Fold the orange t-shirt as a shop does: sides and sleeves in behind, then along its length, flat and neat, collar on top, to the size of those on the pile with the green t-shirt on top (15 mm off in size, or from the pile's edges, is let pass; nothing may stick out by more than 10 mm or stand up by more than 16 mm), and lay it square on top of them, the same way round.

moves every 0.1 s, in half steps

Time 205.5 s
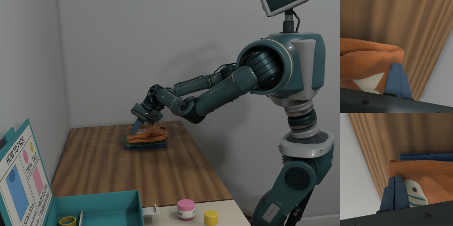C514 R456629689426567491566574509000e569573695 L455630660443582493419443489000e519589597

R500512500 L500512500
R500510500 L498512499
R500510500 L500512500
R498510499 L500512500
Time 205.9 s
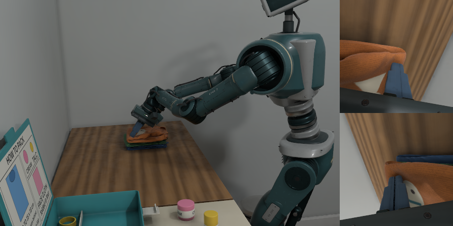C514 R456631689426567491566574509000e569574694 L455633660443582493419442489000e519589597

R498512499 L500512500498500499500
R500512500 L498510499
L500508500
hold
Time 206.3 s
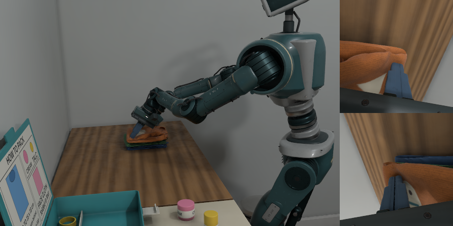C514 R456632689426567491566575509000e569575693 L455634660443582493419442490000e520589597

R500506500
L499506497
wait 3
R497506501 L496506499
R496506500 L494506498
